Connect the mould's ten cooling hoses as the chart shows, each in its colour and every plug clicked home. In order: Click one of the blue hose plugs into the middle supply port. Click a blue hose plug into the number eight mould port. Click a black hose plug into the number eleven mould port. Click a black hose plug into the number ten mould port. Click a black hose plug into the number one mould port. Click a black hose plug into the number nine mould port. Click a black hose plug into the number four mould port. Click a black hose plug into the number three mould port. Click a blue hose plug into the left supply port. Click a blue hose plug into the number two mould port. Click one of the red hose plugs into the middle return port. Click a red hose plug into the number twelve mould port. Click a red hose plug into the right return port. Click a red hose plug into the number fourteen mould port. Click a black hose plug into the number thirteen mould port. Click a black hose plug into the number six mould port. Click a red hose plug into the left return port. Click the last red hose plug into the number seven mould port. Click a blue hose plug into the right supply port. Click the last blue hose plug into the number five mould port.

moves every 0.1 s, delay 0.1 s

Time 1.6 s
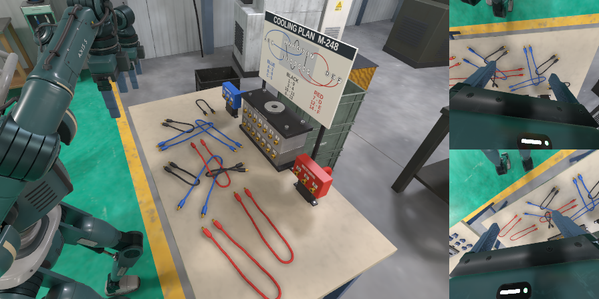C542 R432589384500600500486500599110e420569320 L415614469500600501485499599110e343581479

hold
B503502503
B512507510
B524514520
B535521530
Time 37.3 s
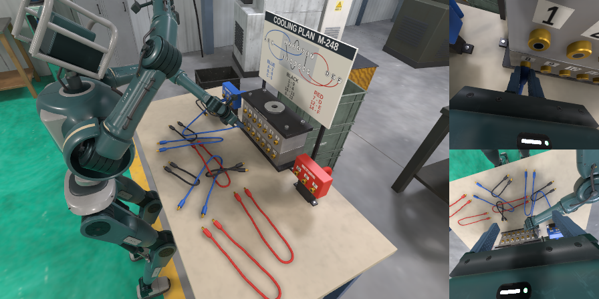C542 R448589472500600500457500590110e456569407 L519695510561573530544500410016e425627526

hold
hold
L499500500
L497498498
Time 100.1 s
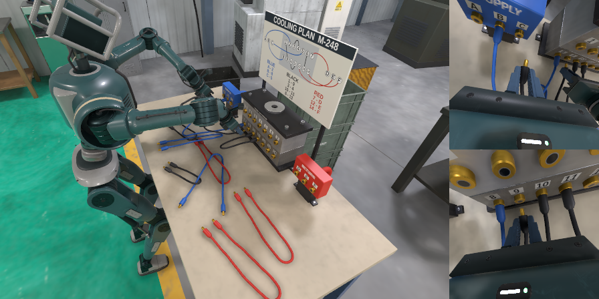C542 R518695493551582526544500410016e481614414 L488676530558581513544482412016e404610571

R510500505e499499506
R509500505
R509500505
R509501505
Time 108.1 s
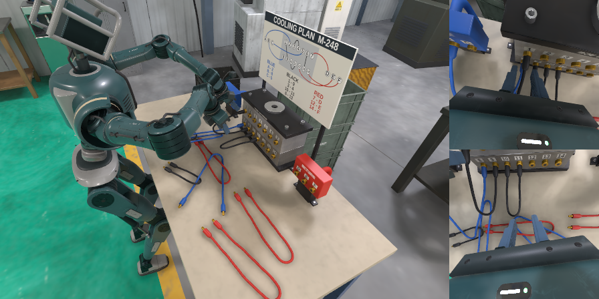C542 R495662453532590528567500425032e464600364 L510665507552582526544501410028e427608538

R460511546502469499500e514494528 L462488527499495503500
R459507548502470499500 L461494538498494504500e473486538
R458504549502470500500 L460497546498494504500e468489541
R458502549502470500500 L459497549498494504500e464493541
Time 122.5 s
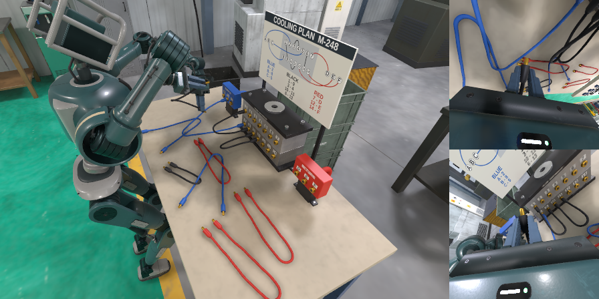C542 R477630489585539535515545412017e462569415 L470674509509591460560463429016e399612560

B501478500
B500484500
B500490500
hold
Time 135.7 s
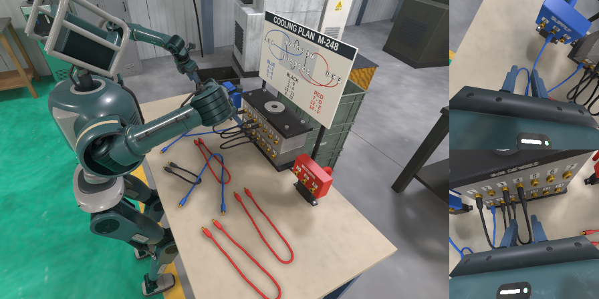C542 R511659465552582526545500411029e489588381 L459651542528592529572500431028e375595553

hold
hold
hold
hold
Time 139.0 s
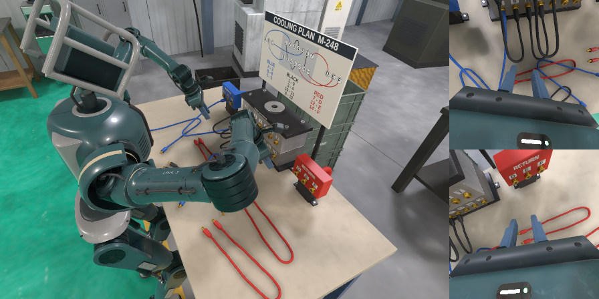C542 R536657398546588513527501404029e499591320 L480663478544590502502501400031e400597523

R515499452499507504500 L511506442499528499500e537497487
R513498458499507504500 L511503441499528499500e539499484
R510498466499507504500 L511501442498528499500e538500482
R508498476499505503500 L512500443498528499500e539502479
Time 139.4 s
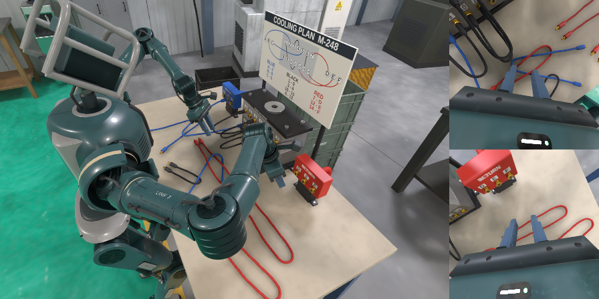C542 R543657376541591507516501401029e492600303 L485666450541589480456501410031e420595515

R505499485499503502500 L512501443498528499500e539506477
R503500493 L512504443498528499500e539511476
L511508446498528499500e538517475
L511516449498528499500
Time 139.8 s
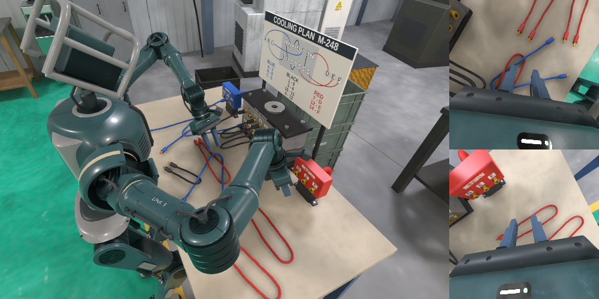C542 R544656371538592505511500401029e491601301 L490667429533588465427500432031e433598507

L510524454498527499500
L509533458498527499500
L508538465498525499500
L507539471498522499500
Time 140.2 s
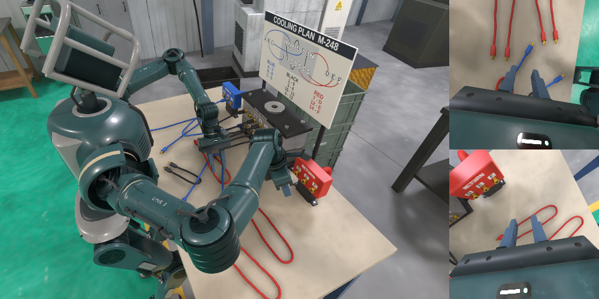C542 R544656371538592504511500401029e491601301 L495679407514587452404500471031e451615493

L506535478498518500500
L504526485499513500500
L503516492500508499500
L501508496
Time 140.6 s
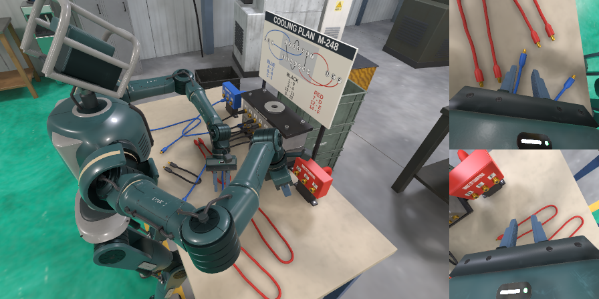C542 R545656371538592504511500401029e491601301 L497691399503586449400499493031e455626486

L500503499
L500500501500500500500
hold
hold
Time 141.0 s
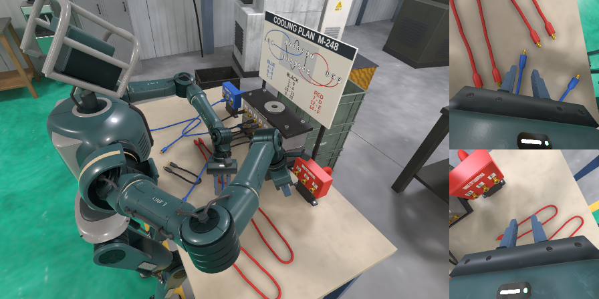C542 R544656371538592505511500401029e491601301 L497694398502586449400500496031e455628485

hold
L501504497
L501509493500499500500
L501515489
L502520487500499500500
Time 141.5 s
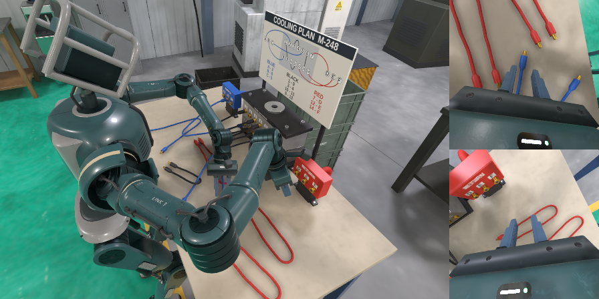C542 R544656371538592505511500401029e491601301 L497695396502586449400500496031e456629484

L502522486
L501519487500499500500
L500514491
L500509494
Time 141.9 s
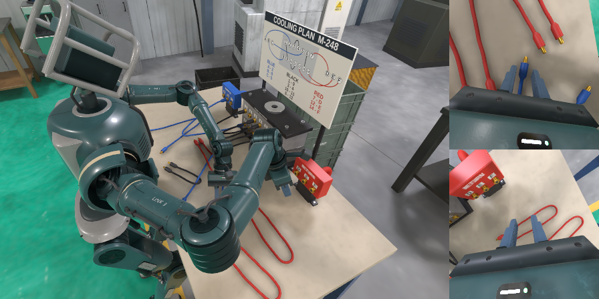C542 R544656371538592504511500401029e491601301 L498704391502586449400500495031e458634478

L500505497
hold
hold
L500499500500500500469
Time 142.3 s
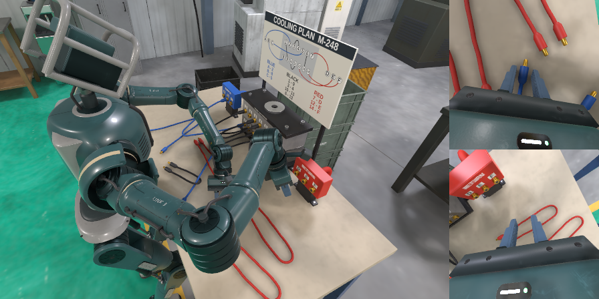C542 R544656371538592505511500401029e491601301 L498707389503586449400500495031e458636476

hold
hold
hold
hold
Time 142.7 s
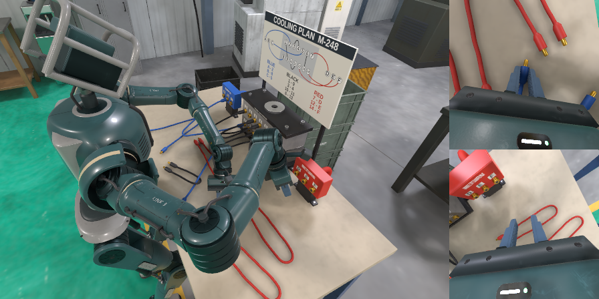C542 R544656371538592505511500401029e491601301 L498706389503586449400500495017e458636476

hold
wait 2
L500496500
L500490501
L500479501
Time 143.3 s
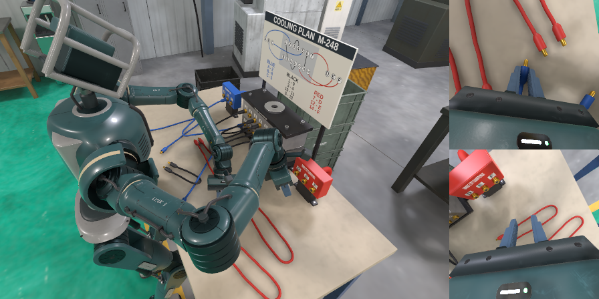C542 R544656371538592505511500401029e491601301 L498705389503586449400500495016e458635476

L500469501500499500500
L499459502500498500500e499471508
L498452502499497500500
L498448503499496500500
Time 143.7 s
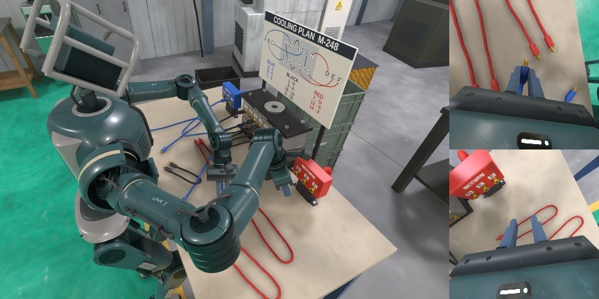C542 R545656371538592505512500401029e492601301 L498690390504586448400500492016e458627479

L498447503500495500500
L498446503499495500500
L499447503499496500500
L499446503499496500500
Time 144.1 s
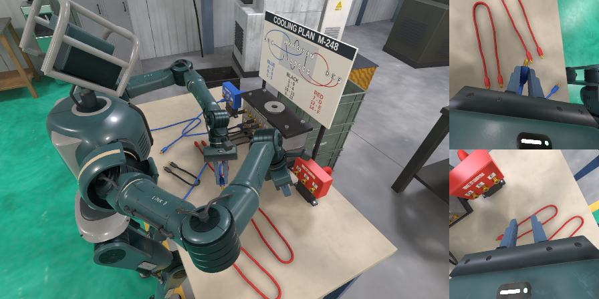C542 R544657371538592505512500401029e492601301 L497667391508584447401500485016e456614483

L498446503499495500500
L498446503499495500500e489470503
L499446503498495500500
L499446503496495499500
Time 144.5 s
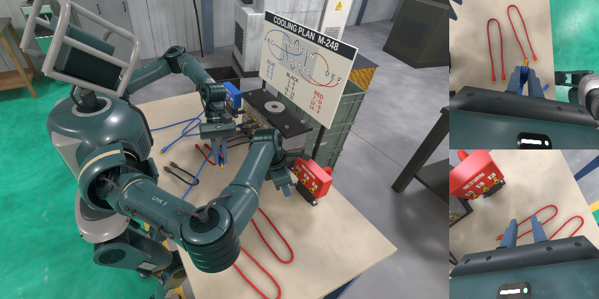C542 R544657371538592505511500401029e491601301 L496640392513583446403500477016e451599485

L498446504494494498500
L497445505493494498500
L497445505492494498500
L498445504491493497500
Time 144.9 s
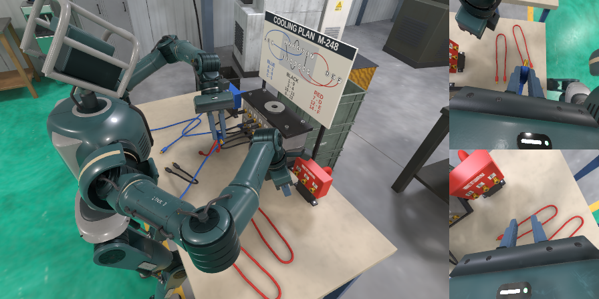C542 R544656371538592505511500401029e491601301 L495616394520576439405500469016e445591489

L498446505491493497500
L496451508493491497500e481480508
L494458511494488497500e477478509
L491469515496484498500
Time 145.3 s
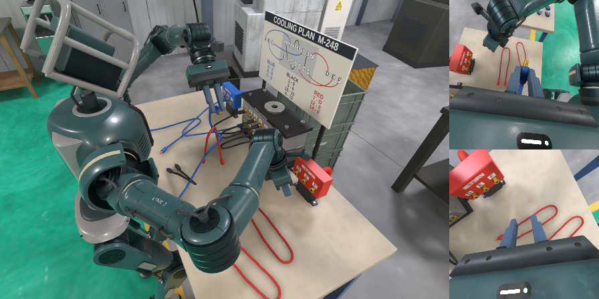C542 R545657371538592505512500401029e491601301 L493595398533568434410500456016e437583493

L490480519497480498500
L488490523499477499500
L487496526500476499500
L486499526501476500500
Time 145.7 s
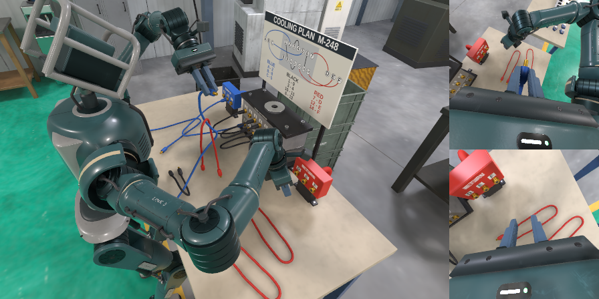C542 R544656371538592505512500401029e491601301 L488590405551565443426500433016e427576497

L486499527501476500500
L487499526500476500500
L487496525500475500500
L488489523500476499500e468480491
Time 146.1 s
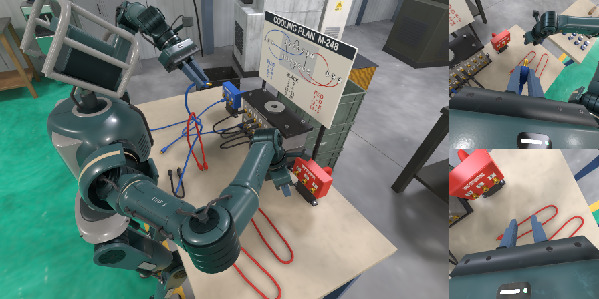C542 R544656371538592505512500401029e491601301 L482589416568564464453500412016e411568499

L489481521500477497500e471481488
L490470519500477496500e484487488
L492461516500478495500e499492489
L494460513500480495500e507493487
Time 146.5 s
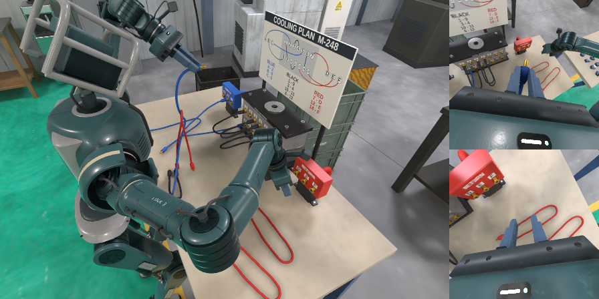C542 R544656371538592505511500401029e491601301 L477579425578561489486500401016e400561496

L495463510500482496500e504491484
L496472507500487498500e502491485
L497482504500491499500e502494490
R500500500 L499492502
